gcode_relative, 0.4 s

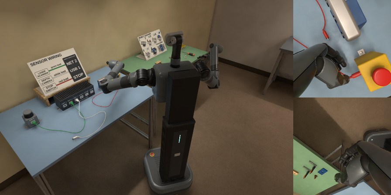R 541 -451 220, 67 69 -27, -27 -11 -96, 26, tips 17 25 124, 25 68 125, 6 68 125, -13 41 66. L 614 360 75, 59 -47 -66, 43 -51 75, 22, tips 17 -27 124, 25 -66 125, 6 -66 124, -13 -40 67. Base. Camera -1068 467 1091, 78 -19 -60, -23 -97 0

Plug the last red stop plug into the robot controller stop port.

T1 G91 G1 X0.0 Y0.0 Z0.0 A0.0 B0.0 C0.0 S25.9
T2 G91 G1 X-9.1 Y0.2 Z0.6 A2.1 B0.4 C-3.5 S26.4
T2 M100 (thumb) 0.1 2.1 0.0
T2 M100 (index) -0.1 -2.4 0.4
T2 M100 (middle) 0.0 -2.3 0.4
